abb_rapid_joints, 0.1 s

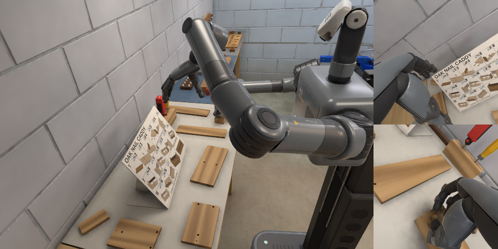R joints -27 53 16 103 69 -50 -22, 407 -544 43, 0 0 -100, 99 17 0, 7, tips 17 30 108, 25 63 109, 6 44 75, -13 40 67. L joints 100 50 -56 91 -105 97 -120, 539 -1 491, 0 0 -100, -100 0 0, 96, tips 17 13 122, 29 -106 123, 6 -107 125, -18 -107 121. Torso joints 760. Base. Camera 414 756 892, 14 -81 -57, -99 -11 -8
T_ROB_R: MoveAbsJ [-26.6,52.8,15.9,102.8,69.3,-49.9,-22.1], vmax, fine, tool0;
T_ROB_R: g_MoveTo 6.8;
T_ROB_R: Set_thumb [17.4,29.9,107.7];
T_ROB_R: Set_index [25.4,62.8,108.7];
T_ROB_R: Set_middle [5.6,43.7,75.0];
T_ROB_R: Set_ring [-13.1,40.2,66.9];
T_ROB_L: MoveAbsJ [100.3,49.8,-56.1,90.9,-104.9,96.5,-119.9], vmax, fine, tool0;
T_ROB_L: g_MoveTo 96.0;
T_ROB_L: Set_thumb [16.8,12.6,122.0];
T_ROB_L: Set_index [29.1,-106.0,123.5];
T_ROB_L: Set_middle [5.6,-106.9,124.6];
T_ROB_L: Set_ring [-18.0,-107.0,121.0];
Set_torso [760.0];
Set_base [0.0,0.0,0.0];

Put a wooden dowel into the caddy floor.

T_ROB_R: MoveAbsJ [-26.2,52.5,15.2,102.0,69.1,-49.4,-22.5], vmax, fine, tool0;
T_ROB_R: g_MoveTo 6.9;
T_ROB_R: Set_thumb [16.8,29.6,107.7];
T_ROB_R: Set_index [24.9,62.9,108.8];
T_ROB_R: Set_middle [5.6,43.7,75.8];
T_ROB_R: Set_ring [-13.1,41.0,67.0];
